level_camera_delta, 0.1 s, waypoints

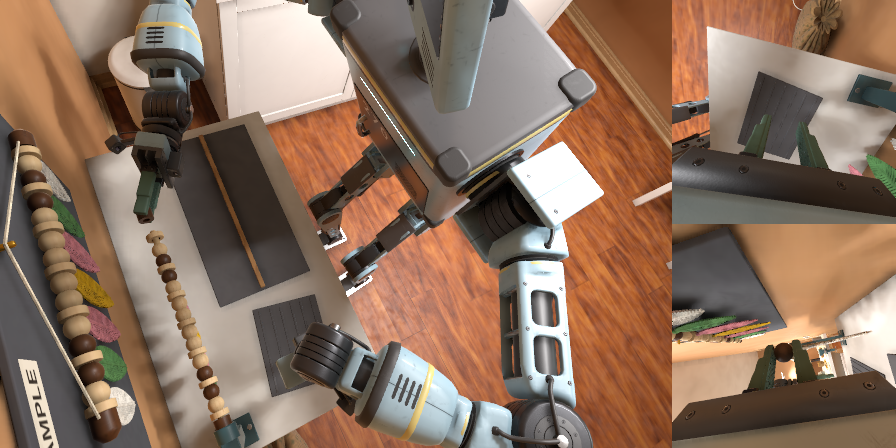R -196 695 275, -4 -2 -100, 1 100 -2, 24. L 98 812 41, 1 100 0, -90 1 -43, 36. Base. Camera 919, 17 92 36, 98 -19 0

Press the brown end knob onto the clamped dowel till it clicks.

R504506495500500500476 L500500500500500500500 B500500500
